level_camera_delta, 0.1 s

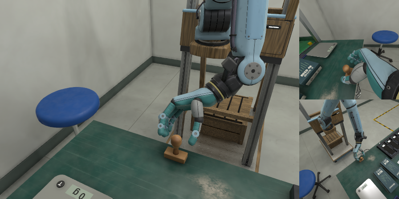R 52 376 407, -34 66 -66, -89 0 46, 59, tips 15 8 125, 21 84 126, 4 80 125, -12 81 122, -28 82 109. Camera 447, -2 55 83, 100 4 0

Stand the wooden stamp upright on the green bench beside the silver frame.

R498504495500499500494t500503500i500496500m500495500r500495500l500496500
